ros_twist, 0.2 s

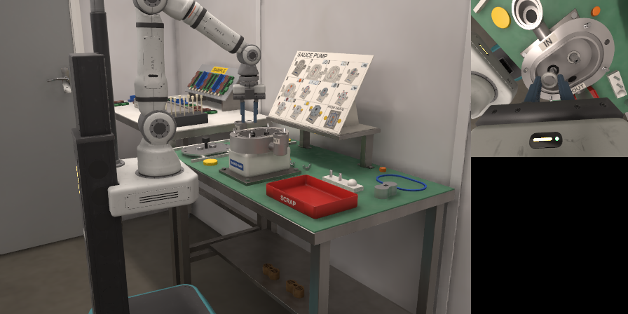R 385 -29 204, 0 1 -100, 93 -37 0, 31. Base. Camera -307 -1525 529, 38 89 -27, 92 -40 -2

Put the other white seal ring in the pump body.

twist: {linear: {x: 0.011, y: -0.042, z: -0.082}, angular: {x: 0.00, y: 0.00, z: 0.00}}
gripper: {position: 0.023}
cmd_vel: {linear: {x: 0.000, y: 0.000}, angular: {z: 0.00}}
